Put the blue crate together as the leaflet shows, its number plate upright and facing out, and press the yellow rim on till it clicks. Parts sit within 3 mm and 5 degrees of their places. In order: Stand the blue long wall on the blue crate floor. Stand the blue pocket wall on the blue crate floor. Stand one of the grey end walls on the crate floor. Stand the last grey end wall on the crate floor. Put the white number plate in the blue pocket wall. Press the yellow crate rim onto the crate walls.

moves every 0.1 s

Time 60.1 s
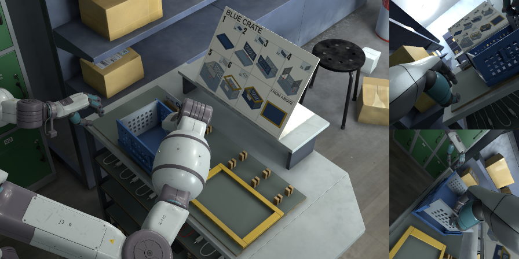C545 R490800534526595516434506575002t523548653i530570652m506569652e468753401 L406816584537587533434550443028t521466653i530418654m506418655e257782582

R500528501
R499522500
R500515500
R500512500e499501499
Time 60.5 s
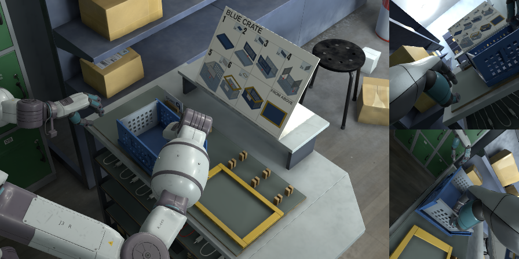C545 R490809534526595515434506575002t523548653i530570652m506569652e466757402 L406816584538587533434550443028t521466653i530418654m506418655e257782583

R500506500
R500501500
hold
hold
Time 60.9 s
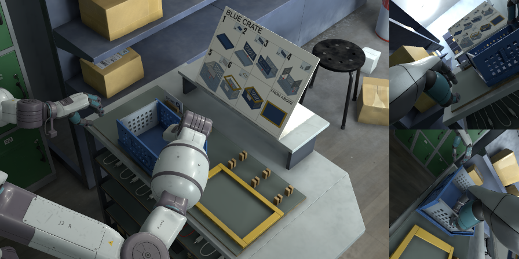C545 R490811534526595515434506575002t523548653i530570652m506569652e467757402 L406816584538587533434550443028t521466653i530418654m506418655e257782582

hold
Rt500505499i500497499m500498499
R500500500t501500500i500499500m500499500
R500499500t500499500i500501500m500501500
R500498500i500501500m500501500
R500493500t500499500i500501500m500502500
R500487500i500502500
R500475503500501501500t500495499i500505500m500505500
